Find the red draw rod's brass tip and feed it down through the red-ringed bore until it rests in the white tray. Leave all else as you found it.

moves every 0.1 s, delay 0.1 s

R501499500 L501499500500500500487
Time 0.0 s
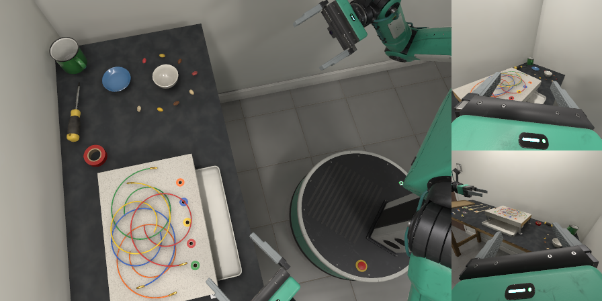C571 R549668372416507446447466578110e650736422 L502673253430507571571503570110e608725188

L494500502498502500500
L484502504496505499476
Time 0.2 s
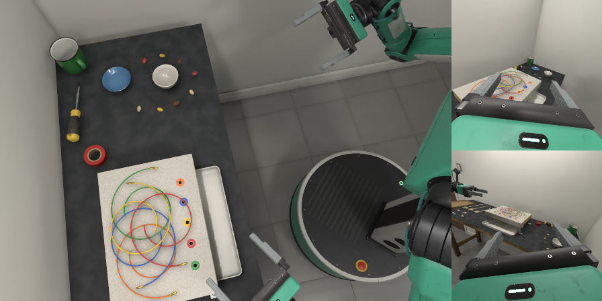C571 R549668372416507446447466578110e650736422 L502673253430507571571503570098e608725188

L471505507494509497500
L460508509491512496488
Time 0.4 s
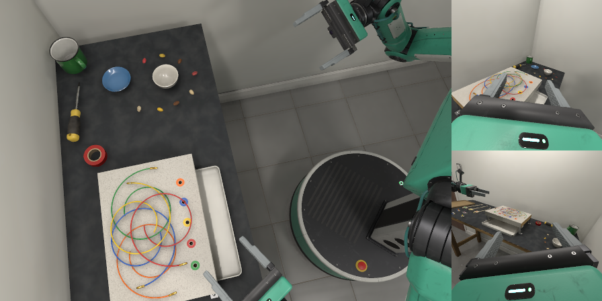C571 R549668372416507446447466578110e650735422 L497674254434510574575504566085e604724186

L454508511489513496500
L454509511489513495487
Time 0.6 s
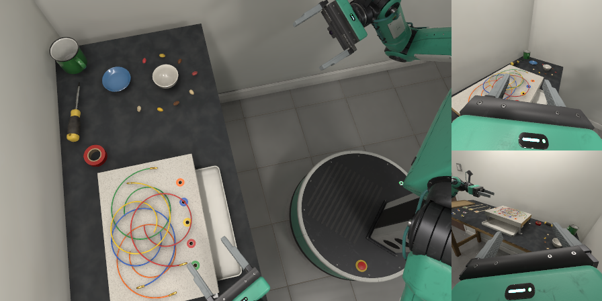C571 R549668372416507446447466578110e650735422 L488677256441518579581506558073e593718182

L456509510489513495500
L457510510489514496488
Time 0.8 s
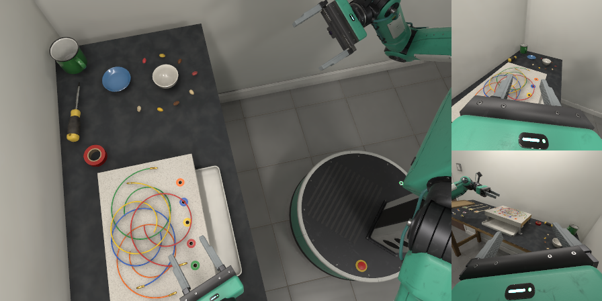C571 R549668372416507446447466578110e650735422 L478679259450526583587507550060e580711179

L458511510489514496500
L460511510489513495487
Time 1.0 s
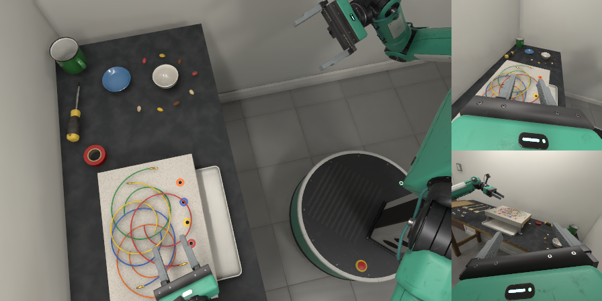C571 R549668372416507446447466578110e650735422 L468682261461534585592508539048e568702178

L467510508490511496500
L476508506492509498500
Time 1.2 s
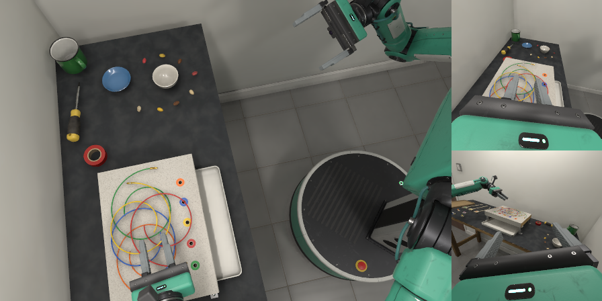C571 R549668372416507446447466578110e650735422 L460684263471542586595507529035e557692178

L483507505494507498500e476452501
L485507504495506498488e478453503
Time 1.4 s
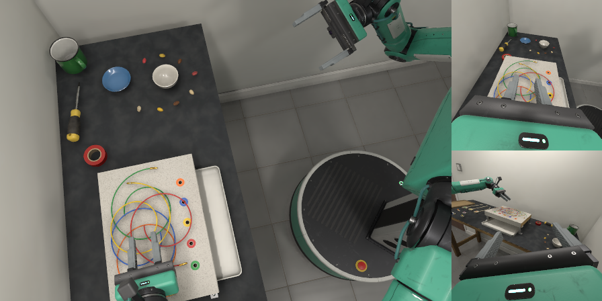C571 R549668372416507446447466578110e650735422 L456686264476546586597507524035e550682178

L487507500495505498500e480467507
L490506498496504499500e484486509
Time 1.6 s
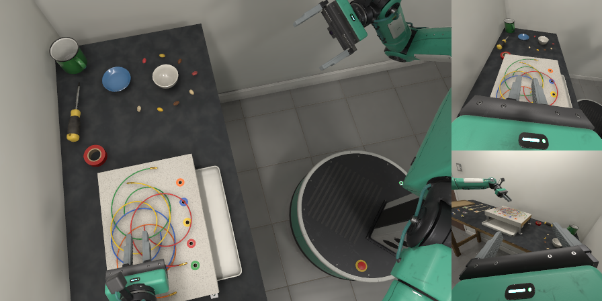C571 R549668372416507446447466578110e650736422 L452689266482550585598506517023e546672179

L493505499496503499500e488504510
L494506500497503499500e486518514
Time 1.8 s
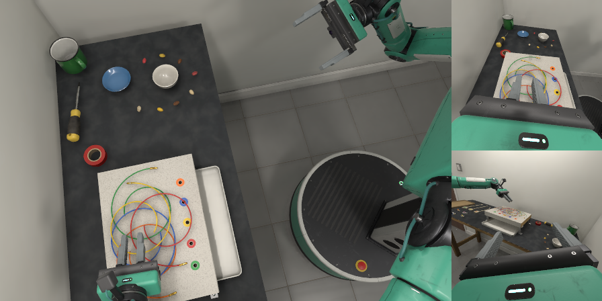C571 R549668372416507446447466578110e650736422 L450690266485552584599505515023e543668180

L494506502497504498500
L494507503497504498500
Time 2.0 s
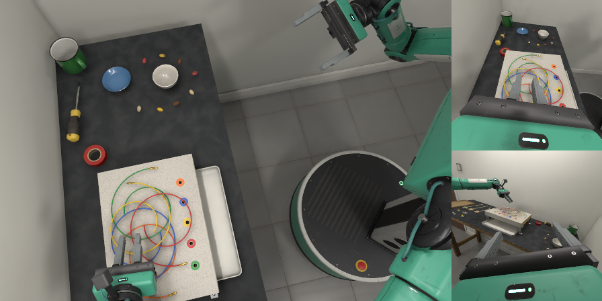C571 R549668372416507446447466578110e650736422 L448691266487554583599505512023e540671183

L494508504496505498487
L493513505494507498500
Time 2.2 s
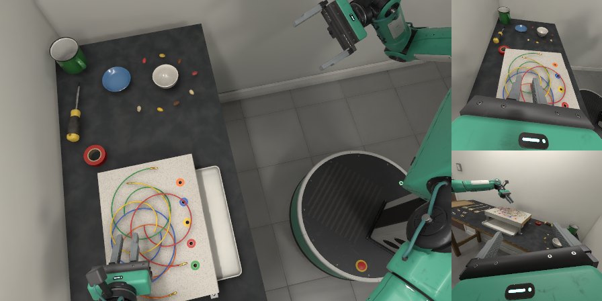C571 R549668372416507446447466578110e650735422 L446692267491556582600504508023e537675186

L492518507493509497500
L494520508494507497500
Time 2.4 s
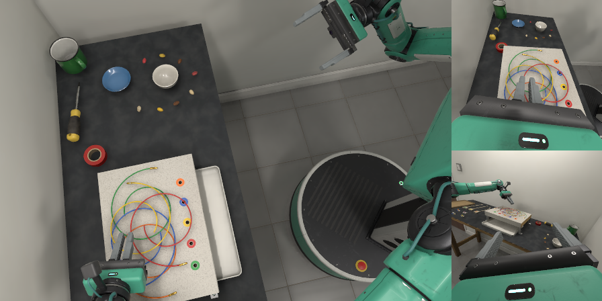C571 R549668372416507446447466578110e650735422 L444696268498561580600502501009e533679191

L497517507496504499500
L500508503
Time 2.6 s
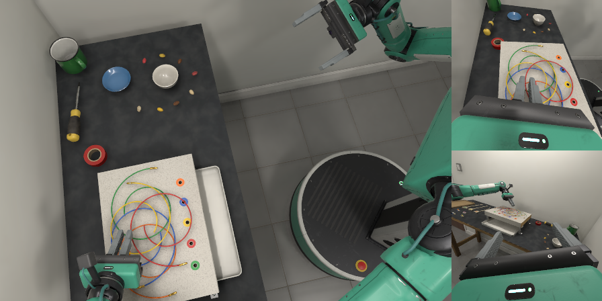C571 R549668373416507446447466578110e650735422 L443700270502563578600500497009e529682197

hold
hold
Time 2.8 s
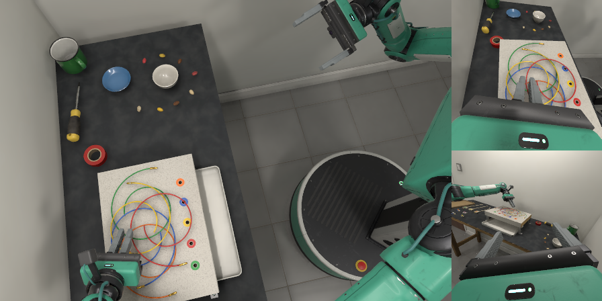C571 R549668372416507446447466578110e650735422 L442702271503564577600500496009e528683198

L501499501
L501500501
L502502503
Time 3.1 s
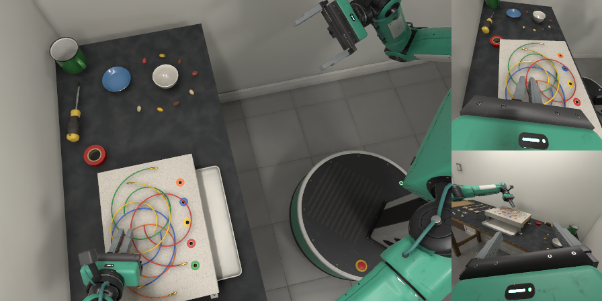C571 R549668372416507446447466578110e650735422 L442702271503564577600500496009e528683198

L502505505
L502508507
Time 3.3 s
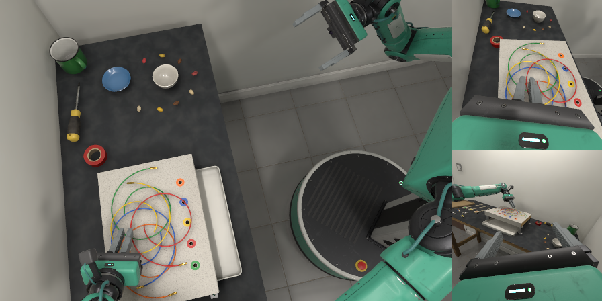C571 R549668372416507446447466578110e650735422 L442703271503564577600500496009e528683198

L502509508
L502509509
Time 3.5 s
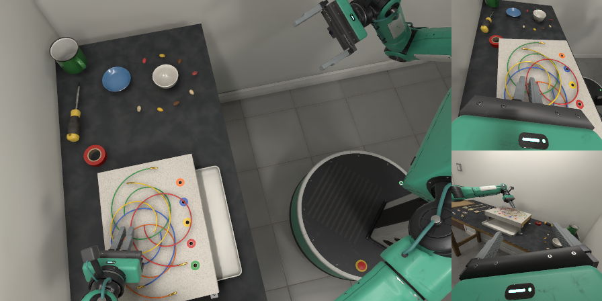C571 R549668372416507446447466578110e650735422 L442705273503564577600500496009e528684199

L502508508
L502506507
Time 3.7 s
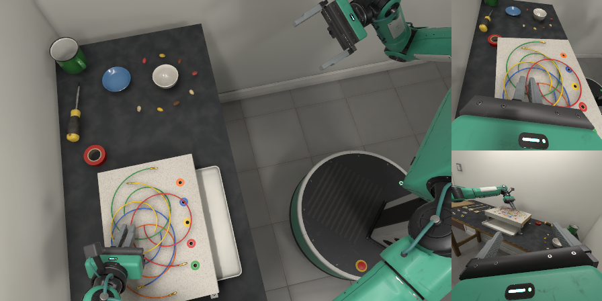C571 R549668372416507446447466578110e650735422 L443707274503564577600500496009e528685199

L501504505
L501503503
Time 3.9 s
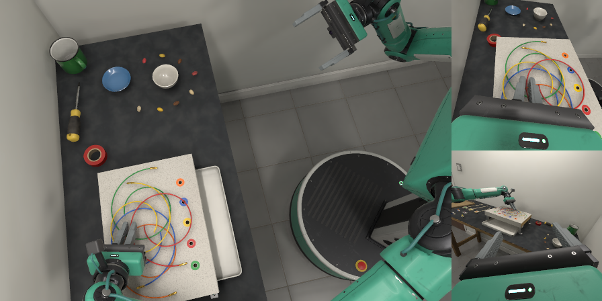C571 R549668372416507446447466578110e650735422 L443708276503564577600500496009e528686200

hold
hold
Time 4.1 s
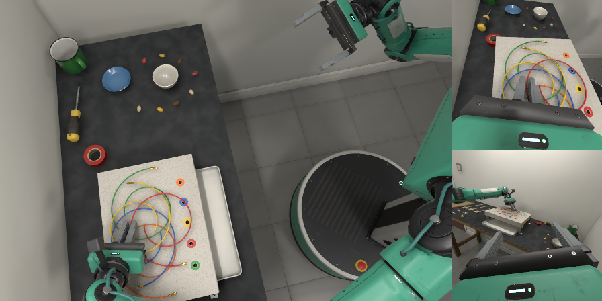C571 R549668372416507446447466578110e650735422 L443709277503564577600500496009e527686200

L502498500500500500491
hold
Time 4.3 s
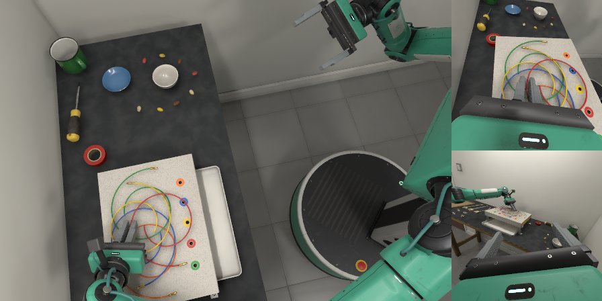C571 R549668372416507446447466578110e650735422 L443710277503564577600500496009e527687200

hold
hold
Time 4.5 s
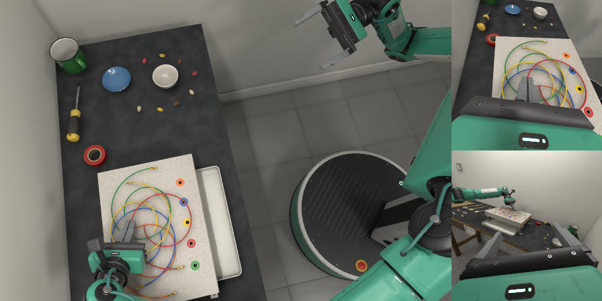C571 R549668372416507446447466578110e650735422 L443709277503564577600500496001e528687200

hold
L503495499
L505492497
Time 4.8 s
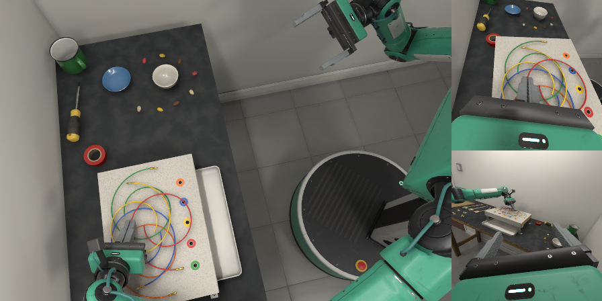C571 R549668372416507446447466578110e650735422 L443709277503564577600500496001e528687200

hold
hold
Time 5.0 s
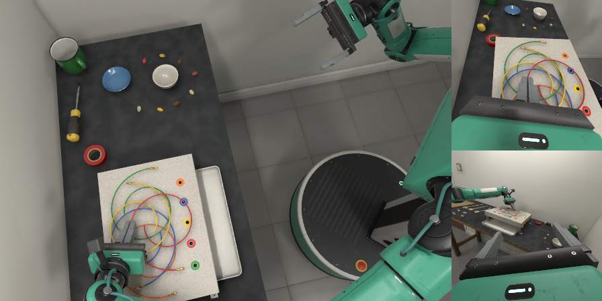C571 R549668372416507446447466578110e650735422 L443709276503564577600500496001e528686199

hold
hold
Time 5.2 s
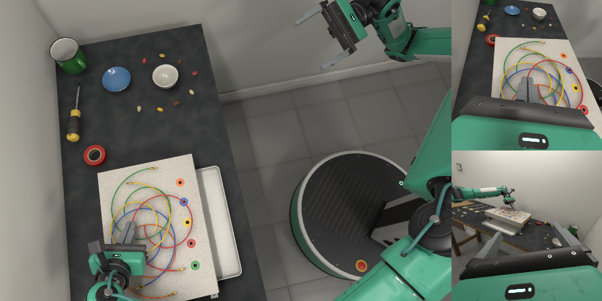C571 R549668372416507446447466577110e650735422 L444708276503564577600500496001e528686199

L502498500
hold
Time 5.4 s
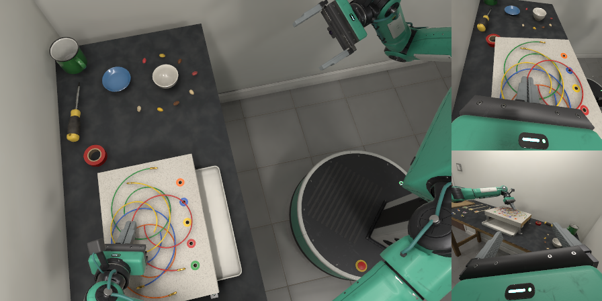C571 R549668372416507446447466578110e650735422 L443708276503564577600500496001e528686199

L505497497
L509495492
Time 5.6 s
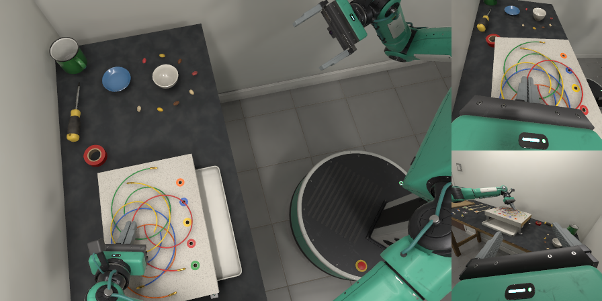C571 R549668372416507446447466578110e650735422 L444708276503564577600500496001e528686199

L512495488
L514496487
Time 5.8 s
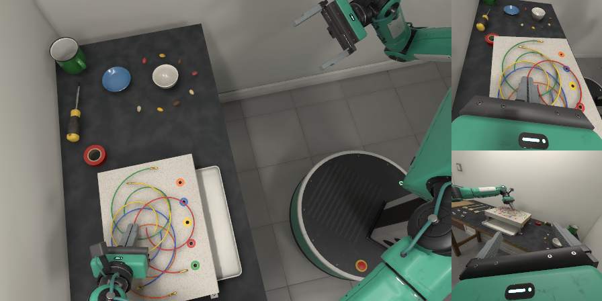C571 R549668372416507446447466577110e650735422 L446707273503564577600500496001e530685197

L514498487
L514498488500501500500
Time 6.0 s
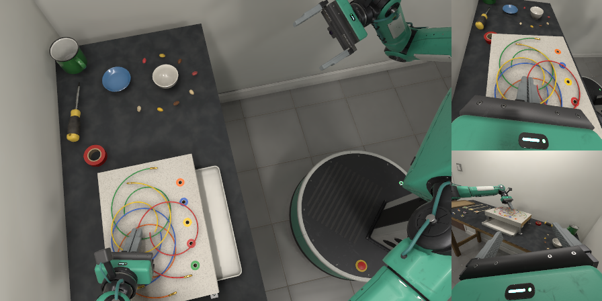C571 R549668372416507446447466577110e650735422 L448707270503564577600500496001e532683193

L513497488
L513494488e510491488
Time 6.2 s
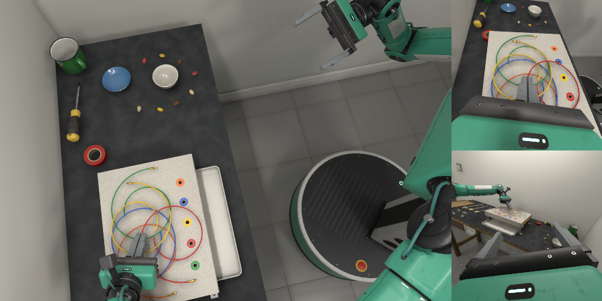C571 R549668372416507446447466578110e650735422 L451707268503564577600500496001e535680190

L511491490
L509489492
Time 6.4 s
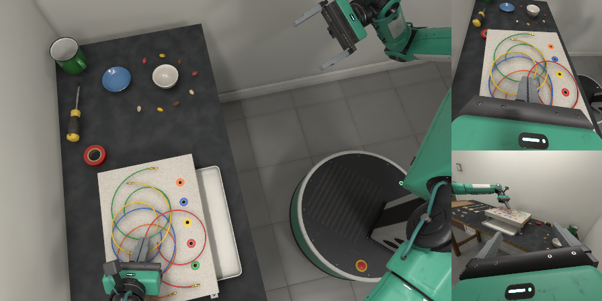C571 R549668372416507446447466578110e650735422 L453706266503564577600500496001e537678187

L506492495
hold
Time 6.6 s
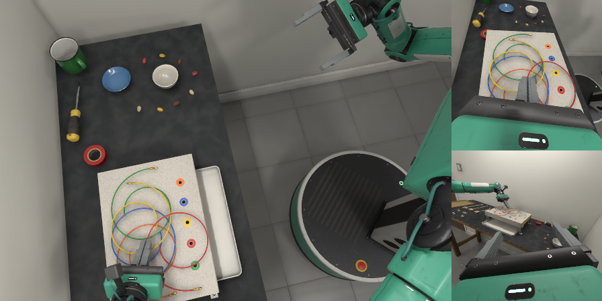C571 R549668372416507446447466577110e650735422 L454704263503564577600500496001e538675185

L502498500
hold
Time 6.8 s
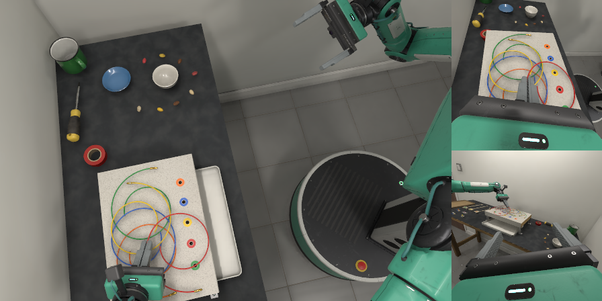C571 R549668372416507446447466578110e650735422 L455703263503564577600500496001e539674184

hold
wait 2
L503497500
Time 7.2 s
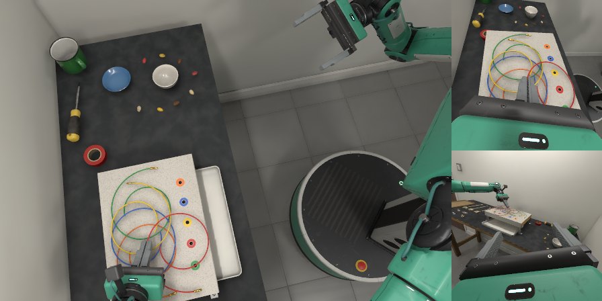C571 R549668372416507446447466578110e650735422 L455703263504564577600500496001e539674184

hold
hold
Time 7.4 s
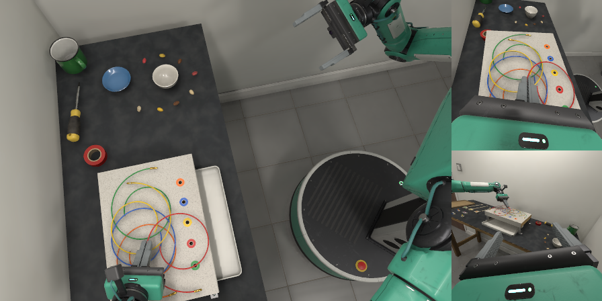C571 R549668372416507446447466578110e650735422 L455703263504564577600500496001e539674184

hold
L505490501
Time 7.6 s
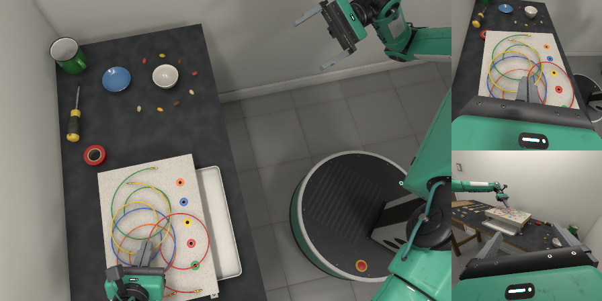C571 R549668372416507446447466578110e650735422 L455703263504564577600500496001e539674184

L509479501
L514466501499502501500
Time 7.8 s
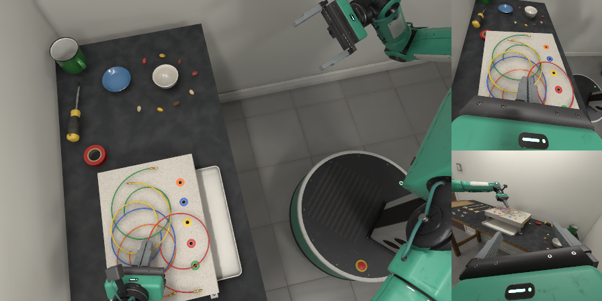C571 R549668372416507446447466578110e650735422 L456702263504564577600500496001e539673184

L519459501497504500500
L523454502496505500500
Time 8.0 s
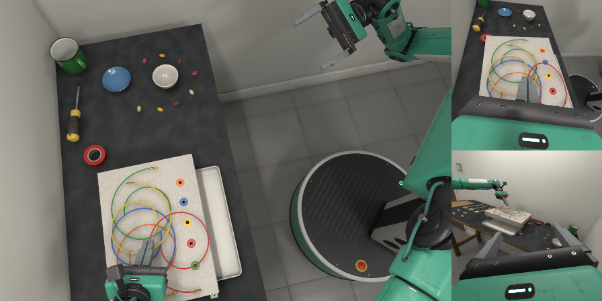C571 R549668372416507446447466577110e650735422 L458695263504564576600500495001e540669182

L526454502495508501500
L532456501492513501500
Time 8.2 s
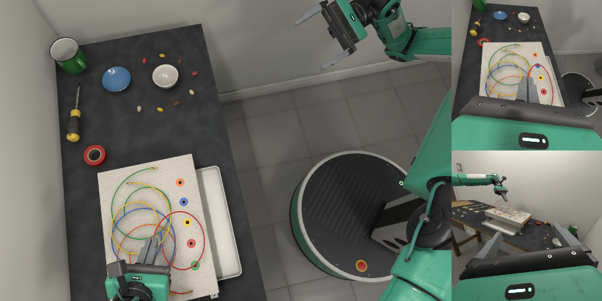C571 R549668372416507446447466578110e650735422 L462686264507567574600500491001e541664181

L536461503489517501500
L540470510488518503500
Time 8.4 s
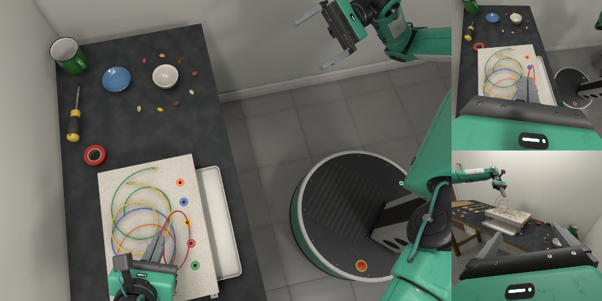C571 R549668372416507446447466578110e650735422 L466679264510569571599501485001e540664182

L544478518488518503500
L545485524489517503500e483506517
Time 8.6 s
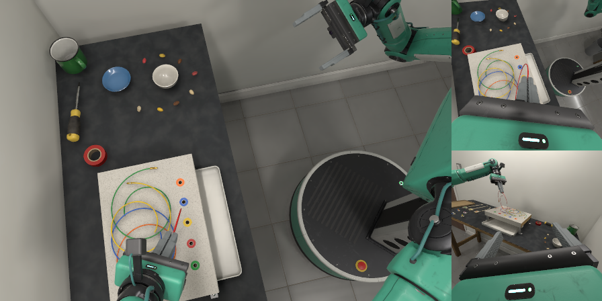C571 R549668372416507446447466578110e650735422 L476670266519577561595501470001e536667185

L544491528491516504500e484500516
L543496530492515504500e486496514
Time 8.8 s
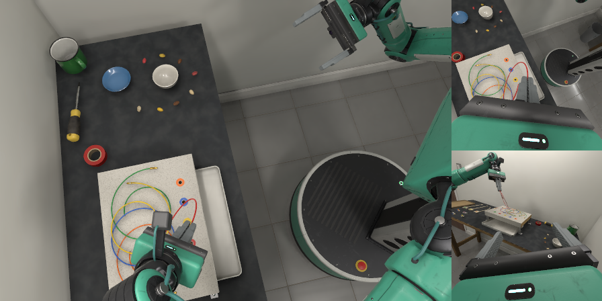C571 R549668372416507446447466578110e650735422 L483667269523581554592500461001e533668189

L542500531492514504500e486497514
L540506531492516506500e484498517
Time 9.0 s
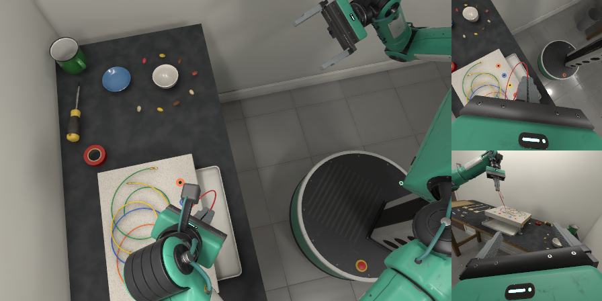C571 R549668372416507446447466578110e650735422 L492665275526585546587500451001e530667191

L536512528491518507500e483497519
L524520519491518507500e488496513
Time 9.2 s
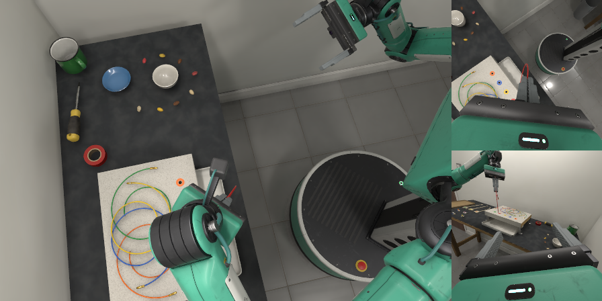C571 R549668372416507446447466578110e650735422 L502666283526590535579501439001e527666194

L512526509493515506500e494498507
L504528501496509504500e501502499
